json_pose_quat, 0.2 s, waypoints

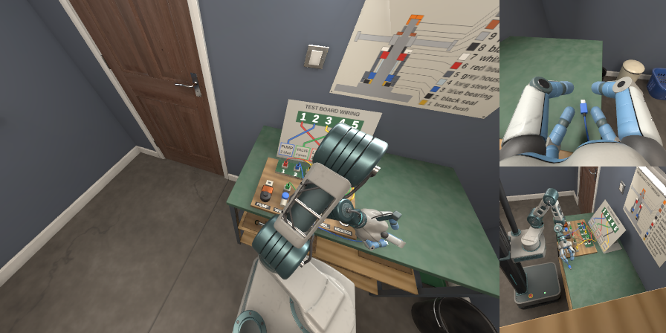R 339 -218 89, 14 -86 -49, -74 24 -63, 51, tips 0 -35 157, 34 0 158, 0 35 157, -35 0 157. Base. Head 20 52. Camera 11 188 706, 58 21 -79, 33 -94 0
{"arm": {"position": [0.339, -0.218, 0.089], "rotation": [0.149, 0.385, -0.774, 0.480], "gripper": 0.051, "thumb": [0.000, -0.035, 0.157], "index": [0.034, 0.000, 0.158], "middle": [0.000, 0.035, 0.157], "ring": [-0.035, 0.000, 0.157]}, "base": [0.000, 0.000, 0.000], "head": [0.341, 0.909]}

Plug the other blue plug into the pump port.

{"arm": {"position": [0.335, -0.217, 0.079], "rotation": [0.155, 0.391, -0.771, 0.479], "thumb": [0.000, -0.034, 0.157]}}
